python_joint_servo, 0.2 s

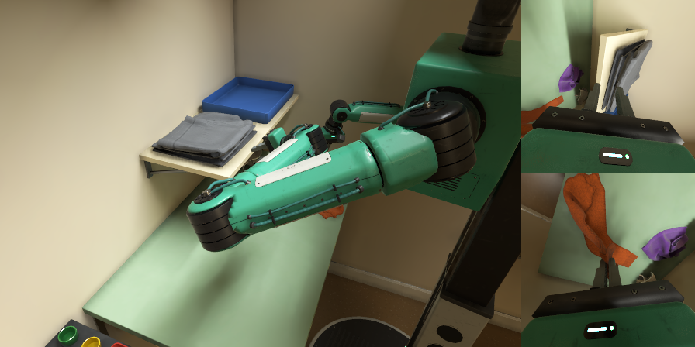R joints 5 49 -23 113 42 -81 71, 481 -351 217, 22 5 -97, 61 78 17, 4. L joints 63 36 -92 131 3 -89 7, 531 76 415, 85 -11 -52, 53 9 84, 30. Torso joints 919. Base. Camera 63 836 953, 43 -71 -56, -85 -53 2
right.servo_j([0.083, 0.847, -0.396, 1.975, 0.730, -1.422, 1.237])
right.gripper.move(0.004)
left.servo_j([1.099, 0.631, -1.604, 2.295, 0.052, -1.551, 0.120])
left.gripper.move(0.030)
torso.move(0.919)
base.move(0.000, 0.000, 0.000)

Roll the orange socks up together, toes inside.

right.servo_j([0.085, 0.844, -0.396, 1.970, 0.728, -1.422, 1.242])
